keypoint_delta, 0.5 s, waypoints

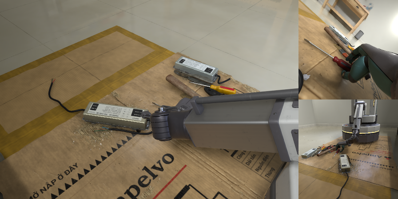R 130 623 576, 23 92 33, 52 -40 75, 36, tips 15 22 122, 21 73 123, 4 73 123, -13 74 120, -27 75 107. Camera 655, 0 68 73, 100 0 0

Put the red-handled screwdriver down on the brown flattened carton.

R500498500509494513492506489t500508500i500492500m500490500r500488500l500489500
